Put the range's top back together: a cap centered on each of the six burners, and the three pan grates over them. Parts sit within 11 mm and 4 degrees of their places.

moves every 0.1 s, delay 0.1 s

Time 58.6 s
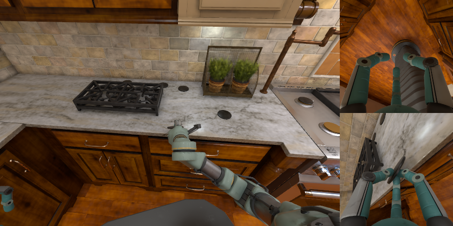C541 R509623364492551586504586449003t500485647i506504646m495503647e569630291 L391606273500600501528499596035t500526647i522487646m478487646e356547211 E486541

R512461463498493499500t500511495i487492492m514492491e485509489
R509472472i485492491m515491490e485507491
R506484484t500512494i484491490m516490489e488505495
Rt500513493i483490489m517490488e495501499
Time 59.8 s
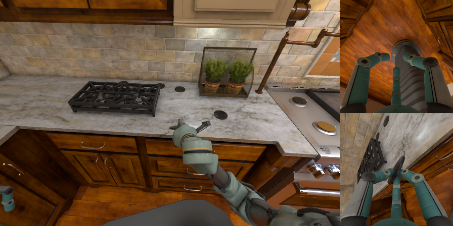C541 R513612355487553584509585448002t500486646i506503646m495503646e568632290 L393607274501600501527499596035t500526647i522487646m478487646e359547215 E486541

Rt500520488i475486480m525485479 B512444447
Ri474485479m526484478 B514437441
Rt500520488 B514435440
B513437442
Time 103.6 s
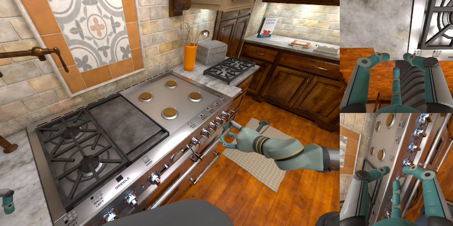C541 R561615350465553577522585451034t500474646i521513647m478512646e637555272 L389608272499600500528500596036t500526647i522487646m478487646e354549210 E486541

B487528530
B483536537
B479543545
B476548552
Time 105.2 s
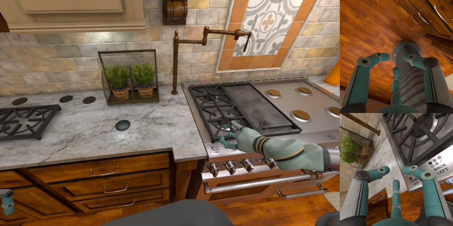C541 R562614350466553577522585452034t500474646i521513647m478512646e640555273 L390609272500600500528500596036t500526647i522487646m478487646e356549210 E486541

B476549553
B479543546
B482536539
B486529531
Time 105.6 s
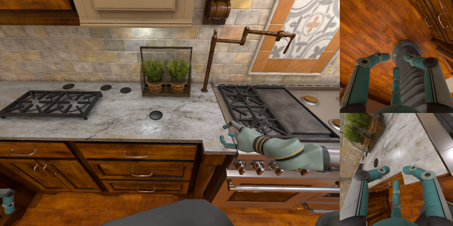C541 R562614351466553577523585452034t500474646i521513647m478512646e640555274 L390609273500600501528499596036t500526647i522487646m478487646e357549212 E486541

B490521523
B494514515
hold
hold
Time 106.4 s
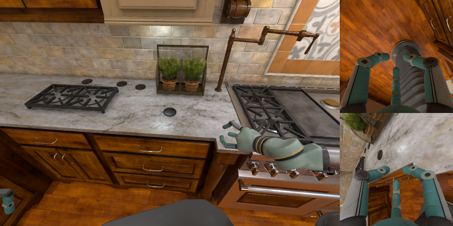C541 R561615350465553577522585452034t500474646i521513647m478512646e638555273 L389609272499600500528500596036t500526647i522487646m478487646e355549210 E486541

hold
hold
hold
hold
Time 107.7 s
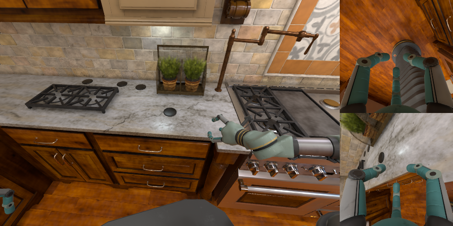C541 R548618364471554579518584449055t500464646i531518647m470518646e626566298 L390609272499600500528500596036t500526647i522487646m478487646e355549211 E486541

R441508555499510500500e433522567
R442509554499510500500
R442509555499509500500
R442510556499509499500
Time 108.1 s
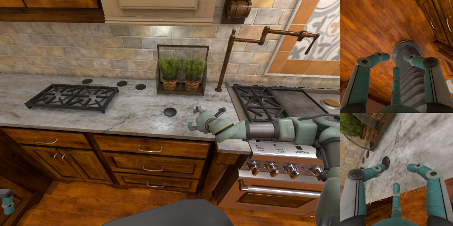C541 R529621383481555581513583446056t500464646i531518647m469518646e604573318 L390609272499600500528500596036t500526647i522487646m478487646e355549210 E486541

R442510556499510500500
R443509555499510500500
R450507547499508500500
R461505537499506500500
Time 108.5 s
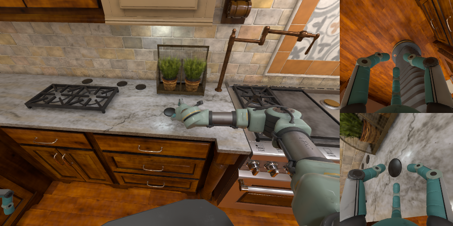C541 R510625402490557582507582444056t500464646i531518647m469518646e578577330 L390609272499600500528500596036t500526647i522487646m478487646e356549210 E486541

R477503523500504500500
hold
hold
hold
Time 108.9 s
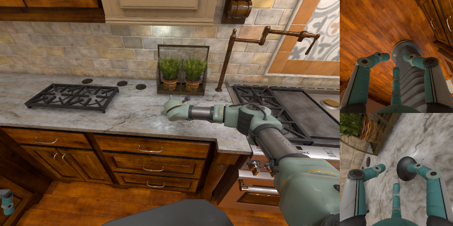C541 R502626410494557582505582443056t500464646i531518647m469518646e569578332 L390609272500600500528500596036t500526647i522487646m478487646e356549210 E486541

hold
hold
hold
hold
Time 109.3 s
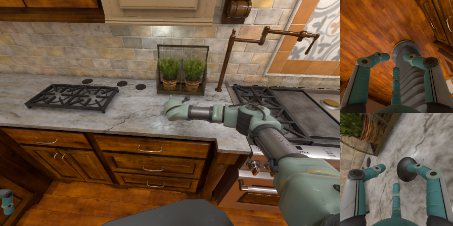C541 R502626410494557582505582443056t500464646i531518647m469518646e568578332 L390609272500600500528500596036t500526647i522487646m478487646e356549210 E486541

hold
R502499499
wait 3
R500502512
R498505525
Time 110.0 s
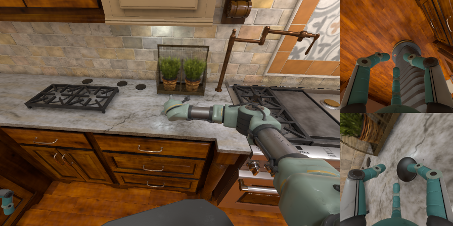C541 R502627410493557582505582443056t500464646i531518647m469518646e568578332 L390609272500600500528500596036t500526647i522487646m478487646e356549210 E486541

R497507538
R497509542
R497512541
R498515536
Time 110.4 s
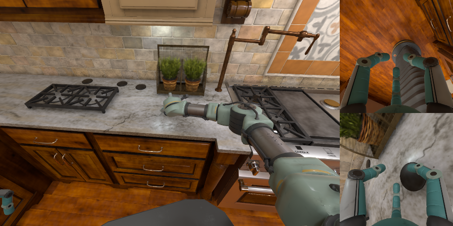C541 R501630422494557582505582443056t500464646i531518647m469518646e559578333 L390609272500600500528500596036t500526647i522487646m478487646e356549210 E486541

R499519524
R500520510
R502516489
R503508472
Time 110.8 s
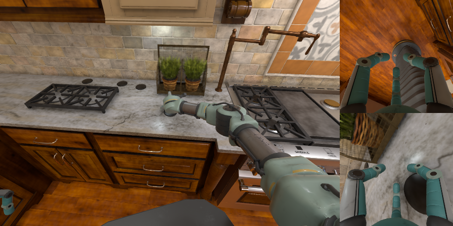C541 R500636430494557582505582443056t500464646i531518647m469518646e551581333 L390609272500600500528500596036t500526647i522487646m478487646e356549210 E486541

R505502458500500500500
R504501450e533506496
R504500447i499503500
R504500446m500503500
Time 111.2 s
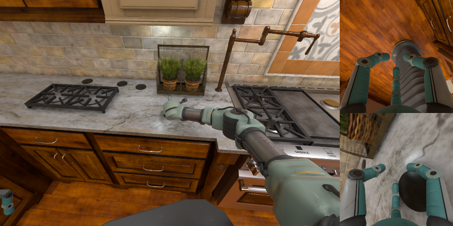C541 R501637418493557582505582443055t500464646i532516646m469516646e562583331 L390609272500600501528500596036t500526647i522487646m478487646e356549210 E486541

R504500446
R504500446i499504500m501504501
R504500446
R504500449m501504501
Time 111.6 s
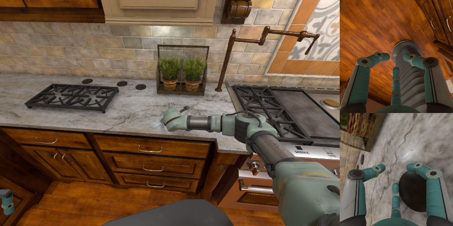C541 R502637401493557582505582443055t500464646i531517646m468517646e571586329 L390609272500600500528500596036t500526647i522487646m478487646e356549210 E486541

R503501457
R503501467i500504501m501504500
R502501478
R502499485m501505500
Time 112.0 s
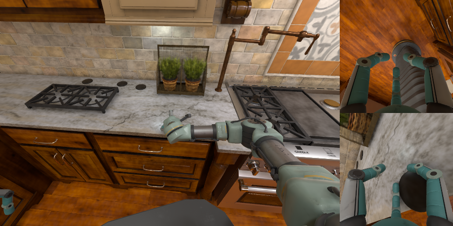C541 R502637388493557582505582443056t500464646i531517647m469517647e574590326 L390609272500600500528500596036t500526647i522487646m478487646e356549210 E486541

R502492490501500500500
R502484489503500501500i499504500
R504483475505500501500
R505487459505500501500i500499500m499499500
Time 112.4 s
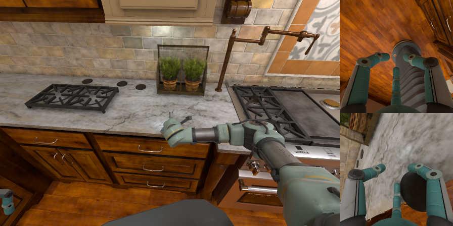C541 R502634384493555583504583445057t500464646i531521647m470521647e576590325 L390609272500600500528500596036t500526647i522487646m478487646e356549210 E486541

R506494445504500500500i500497500m499497500e507521487
R506498442504500500500e504525485
R505509452e501525485
R504521467502501500500e499523486
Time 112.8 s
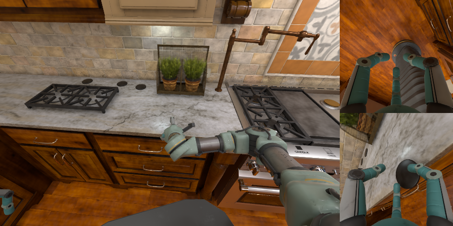C541 R504632368493551585504586449056t500464646i531519647m469519647e578598321 L390609272500600500528500596036t500526647i522487646m478487646e356549210 E486541

R502528484
R502529494
R501521499
hold
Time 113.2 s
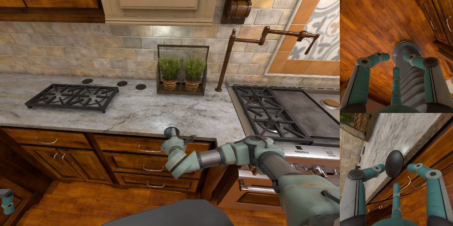C541 R504641362494550586504586450056t500464646i531518647m469519647e578603318 L390609272500600500528500596036t500526647i522487646m478487646e356549210 E486541

hold
hold
hold
R501499505t500505500i495497500m505497500
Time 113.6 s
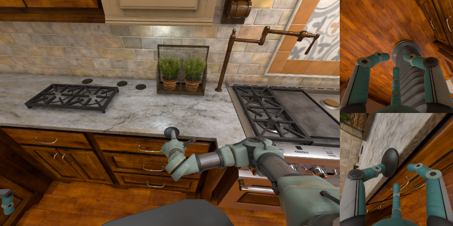C541 R504643362494550586504586450056t500464646i531518647m469519647e577603318 L390609272500600500528500596036t500526647i522487646m478487646e356549210 E486541

R500499511
R500499515t500505500i495497500m505497500
R500498515t500505500i495497499m505497499
R500498510t500505500i495497499m505497499
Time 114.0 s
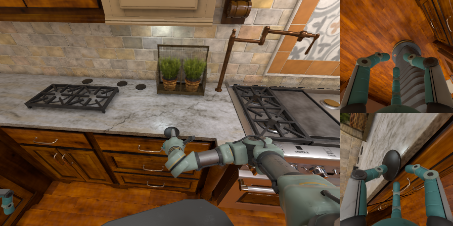C541 R504643366494550586504586450044t500470646i525515647m474515647e577601319 L390609272500600500528500596036t500526647i522487646m478487646e356549210 E486541

Rt500505500i495497500m504497500
R501499501t500505500i496497500m503497500
Rt500505500i496497500m503498500
Rt500505500i496497500m504498500
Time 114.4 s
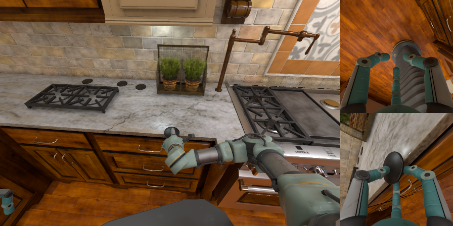C541 R504643368494550586504586450032t500476646i520512647m479512646e577600319 L390609272500600500528500596036t500526647i522487646m478487646e356549210 E486541

Rt500505500i496498500m504498500
Rt500505500i496498500m504498500
Rt500505500i496497500m504498500
Rt500505500i496497500m504498500
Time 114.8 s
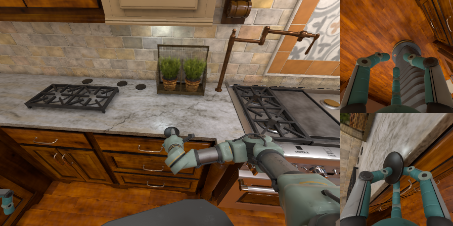C541 R504643368494550586504586450021t500482647i516509647m483510646e577600319 L390609272500600500528500596036t500526647i522487646m478487646e356549210 E486541

Rt500499500i496497500m504498500
R501499499i495498500m504497500
Ri495497500m504497500
Ri495497500m504497500
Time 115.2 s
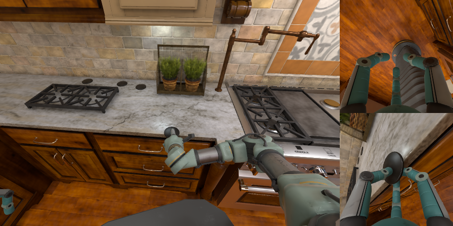C541 R504643368494550586504586450015t500481647i511507647m487507647e577600320 L390609272500600500528500596036t500526647i522487646m478487646e356549210 E486541

Ri495497499m504498500
Ri494496499m505497500
Ri494496499m505497500
Rm505497500
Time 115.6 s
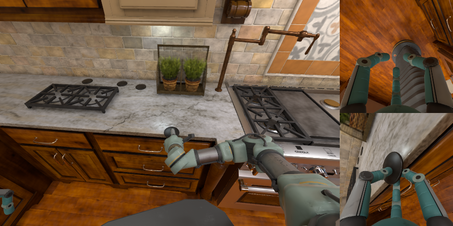C541 R504643368494550586504586450009t500480647i507505648m492505647e577600319 L390609272500600500528500596036t500526647i522487646m478487646e356549210 E486541

Rt500502499i498498498m502499498
Rt500507497i492495494m508495494
hold
R501493499i492495495m508496496
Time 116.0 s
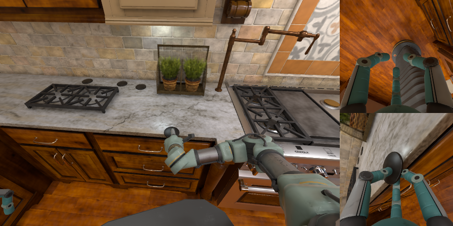C541 R504643368494550586504586450006t500482646i505503646m493504646e577600319 L390609272500600500528500596036t500526647i522487646m478487646e356549210 E486541

R501482498t500506498
R501472498
R501465497m507496496
R502462496t500505498i491495495m508496495e503487507
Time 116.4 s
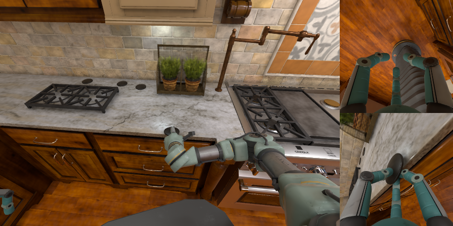C541 R504636368493550586504586450004t500484646i506503646m493503646e577599320 L390609272500600500528500596036t500526647i522487646m478487646e356549210 E486541

R503460493500499500500t500506498i490494495m509495495e503486507
R505457484500498500500t500507497i489494494m510495494
R509453471499495500500i488493493m511494494
R511455463498494500500t500509496i487493492m513493493
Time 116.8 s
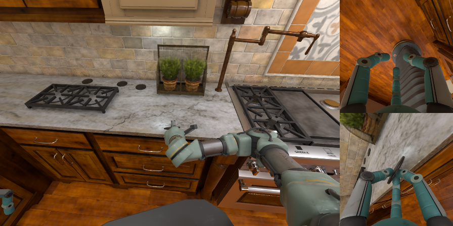C541 R505623363492551586505586449003t500484646i505503647m493503646e579595322 L390609272500600500528500596036t500526647i522487646m478487646e356549210 E486541

R512461463498494500500i486492491m514493492
R509472472498496500500t500511495i485491490m515492491
R506484484t500511495i484491489m516492490
R502493493500499500500t500512494i482490488m517491489
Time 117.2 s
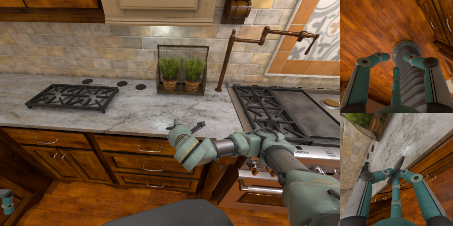C541 R507613353487553584508585447002t500484646i505503647m494503646e582595321 L390609272500600501528500596036t500526647i522487646m478487646e356549210 E486541

Rt500513494i481490487m518491488
Rt500514493i480489486m518490487
Ri480488485m520489486
Rt500515492i479488484m521489485
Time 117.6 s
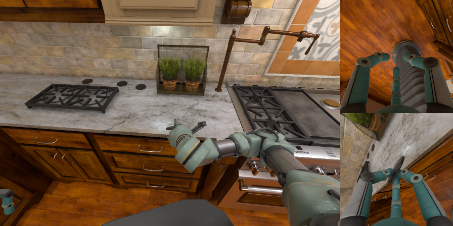C541 R507613353486553584509585448002t500485646i505503647m494503646e582595321 L390609272500600500528500596036t500526647i522487646m478487646e356549210 E486541

Rt500516492i478487483m521488484 B500497500
Rt500516491i477487482m522488483 B500491499
Rt500517491i476486481m523487482 B500484498
Rt500518490i475486480m524487481 B499477497
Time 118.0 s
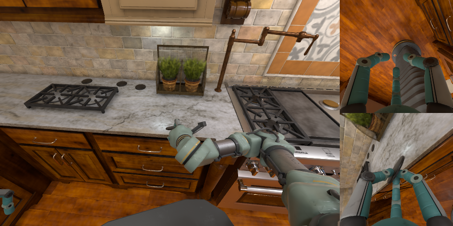C541 R508613353487553584509585448002t500485646i505503647m494503646e584595321 L391609272500600501528499596036t500526647i522487646m478487646e357549211 E486541

Ri474485479m525486480 B499470496
Rt500519489i474485478m526486479 B499464495
B499458495
B498452494
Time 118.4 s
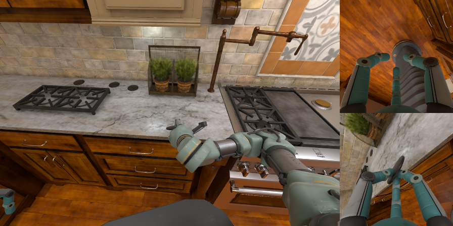C541 R508613353486553584509585448001t500486646i504503647m494503646e583595321 L391609272500600500528500596036t500526647i522487646m478487646e356549211 E486541

B498447493
R502498499 B498442492
B498438492
B498434492
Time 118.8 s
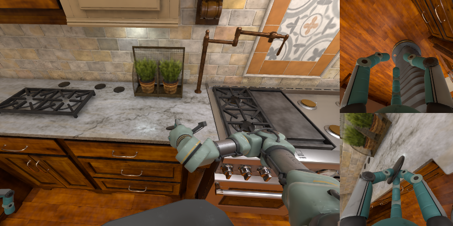C541 R508613353486553584509585448001t500486645i504503647m494503646e583595321 L390609272500600500528500596036t500526647i522487646m478487646e356549211 E486541

B498431491
B497427491
B497425491
B497423491
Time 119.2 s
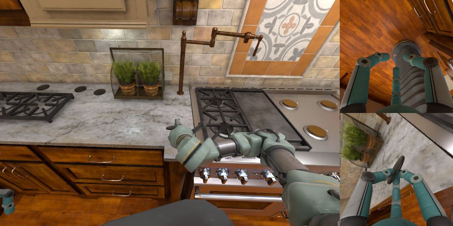C541 R508613353486553584509585448001t500486645i504503647m494503646e583595321 L390609272500600500528500596036t500526647i522487646m478487646e356549210 E486541

B497423490
B497422490
B497422490
B498423490
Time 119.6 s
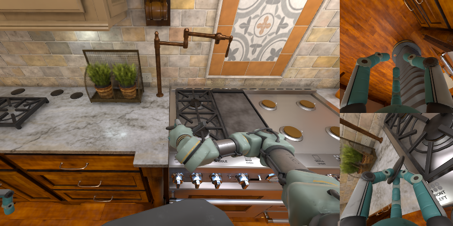C541 R507613353486553584509585448001t500486645i504503647m494503646e582595321 L390609272500600500528500596036t500526647i522487646m478487646e356549210 E486541

B498424490
B498426490
B497429491
B497433492
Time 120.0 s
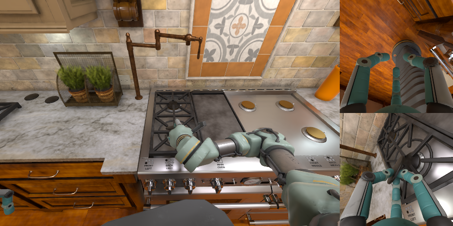C541 R507613353486553584508585448001t500486645i504503647m494503646e581595320 L390609272499600500528500596036t500526647i522487646m478487646e355549210 E486541

B498436492
B498440492
B498445493
B498450494
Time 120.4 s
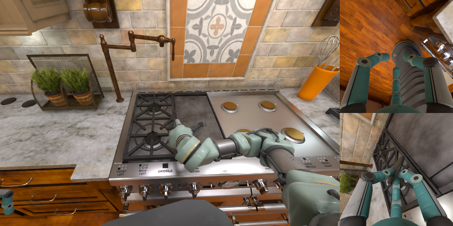C541 R507613353486553584508585448001t500486645i504503647m494503646e581595321 L390609272499600500528500596036t500526647i522487646m478487646e355549210 E486541

B499455494
B499461495
B499468496
B499474497
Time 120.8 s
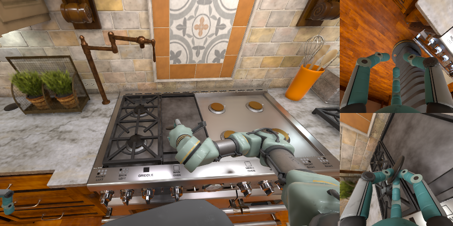C541 R507613353486553584508585448001t500486645i504503647m494503646e581595320 L389609272499600500528500596036t500526647i522487646m478487646e354549210 E486541

B499481498
B500488499
B500495499
hold
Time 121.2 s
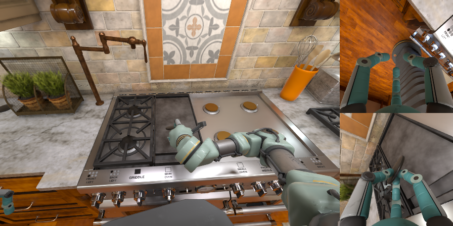C541 R507613353486553584508585448001t500486645i504503647m494503646e581595321 L389609272499600500528500596036t500526647i522487646m478487646e355549210 E486541

hold
hold
hold
hold
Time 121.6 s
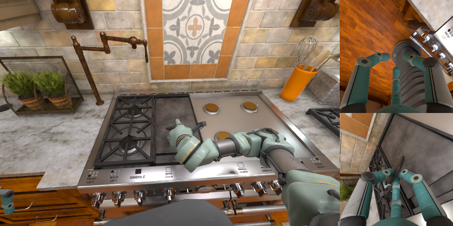C541 R508612353486553584509585448001t500486645i504503647m494503646e582595321 L390609272500600500528500596036t500526647i522487646m478487646e356549210 E486541

R519500507500502500500
R535501515501504500500
R554502524501506500500
R564503528501507500500
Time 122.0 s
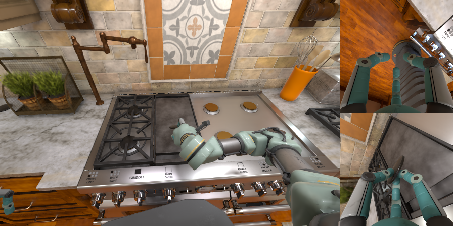C541 R516613357489553584507585448001t500486645i504503647m494503646e591591319 L390609272500600500528500596036t500526647i522487646m478487646e356549210 E486541

R570504531501507500500
R571504531501507500500
R571504532501507500500
R571503532501508501500
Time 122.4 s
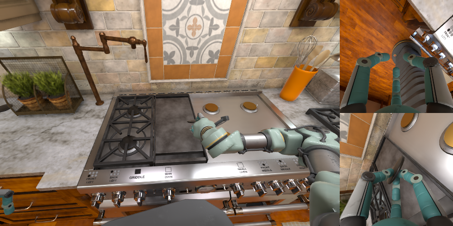C541 R539615368496552585503585448001t500486645i504503647m494503646e610581310 L390609272500600500528500596036t500526647i522487646m478487646e355549210 E486541

R571504532501508500500
R571504532501508500500
R571504531501507500500
R571504531501507500500
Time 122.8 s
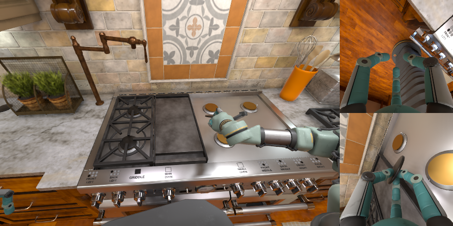C541 R562617379504552586498586448001t500486645i504503647m494503646e623573300 L390609272500600500528500596036t500526647i522487646m478487646e355549210 E486541

R571504531501507500500
R570504532501508500500
R570504532501508500500
R570503532501508500500
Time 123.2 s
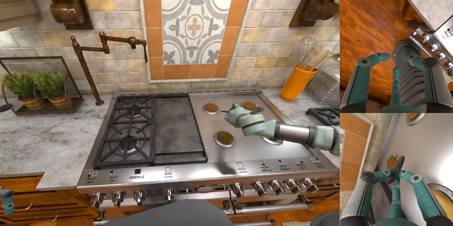C541 R586619390511551585493586450001t500486645i504503647m494503646e628568293 L390609272499600500528500596036t500526647i522487646m478487646e355549210 E486541

R570504531501508500500e504492496
R570504531501508500500
R568504532501508500500
R566505533501507500500
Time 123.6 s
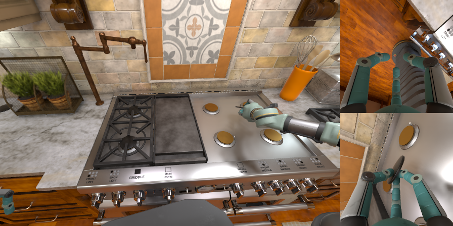C541 R609621400519550584489586451001t500486645i504503647m494503646e629566292 L390609272499600500528500596036t500526647i522487646m478487646e355549210 E486541

R558509536501506500500
R550513539500505500500
R536519542
R524524541500502500500
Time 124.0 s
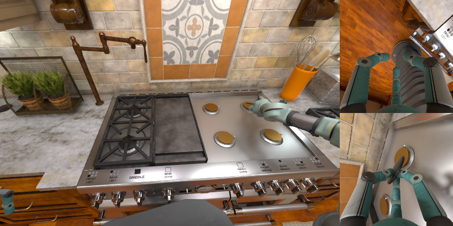C541 R627626413524551583486586452001t500486645i504503647m494503646e623569300 L390609272499600500528500596036t500526647i522487646m478487646e355549210 E486541

R512527531
R505529518
R500528506
R497526497
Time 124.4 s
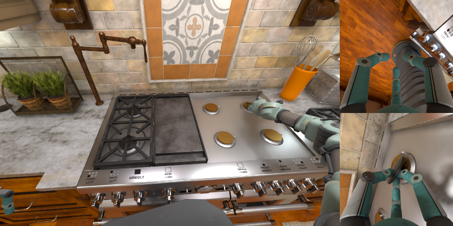C541 R631635422524550583485586452001t500486645i504503647m494503646e614576308 L390609272499600500528500596036t500526647i522487646m478487646e355549210 E486541

R497522494
R497520493
R498514495m525485479
Rt500513494i478486483m520487484
